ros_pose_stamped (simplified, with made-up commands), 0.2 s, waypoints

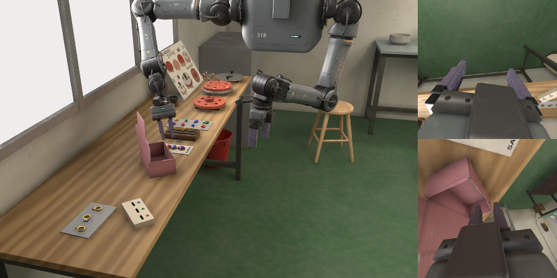R 367 -394 113, 43 31 -85, -44 89 11, 28. L 387 -27 148, 3 -5 -100, 96 -28 4, 94. Base. Camera 1721 142 767, -88 -24 -42, -26 97 -1
right_pose: {position: {x: 0.3667, y: -0.3939, z: 0.1129}, orientation: {x: -0.204, y: 0.939, z: 0.112, w: 0.253}}
right_gripper: {position: 0.0277}
left_pose: {position: {x: 0.3872, y: -0.0269, z: 0.1477}, orientation: {x: 0.801, y: 0.598, z: -0.004, w: 0.029}}
left_gripper: {position: 0.0940}
base: {forward: 0.0000, left: 0.0000, turn_left: 0.000}

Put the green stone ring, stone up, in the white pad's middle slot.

right_pose: {position: {x: 0.3699, y: -0.3859, z: 0.1175}, orientation: {x: -0.137, y: 0.951, z: 0.130, w: 0.245}}
left_pose: {position: {x: 0.3872, y: -0.0269, z: 0.1478}, orientation: {x: 0.801, y: 0.598, z: -0.004, w: 0.029}}
